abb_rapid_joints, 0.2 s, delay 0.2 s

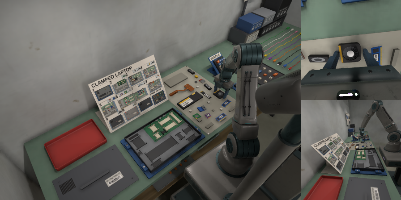R joints 30 29 -11 112 8 40 42, 426 -294 17, 0 0 -100, -100 -4 0, 67. Torso joints 440. Base. Camera -131 597 986, 58 -37 -73, -56 -83 -2
MoveAbsJ [30.0,28.8,-10.9,111.5,7.9,40.2,42.4], vmax, fine, tool0;
g_MoveTo 66.9;
Set_torso [439.7];
Set_base [0.0,0.0,0.0];

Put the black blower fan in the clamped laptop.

MoveAbsJ [30.0,28.7,-10.9,111.5,7.9,40.2,42.4], vmax, fine, tool0;
g_MoveTo 26.9;
